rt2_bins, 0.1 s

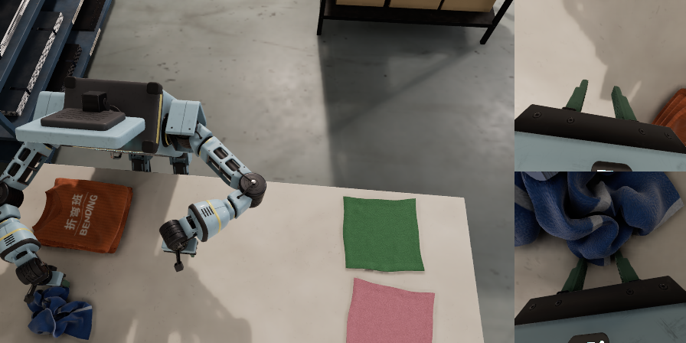R 607 -209 836, 0 0 -100, 1 -100 0, 51. L 479 292 990, 1 -1 -100, 0 -100 1, 44. Base. Camera 851 631 2418, -45 -7 -89, -11 99 -3

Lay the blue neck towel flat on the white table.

0 128 128 127 128 128 128 138 128 128 128 128 128 128 153 128 128 128
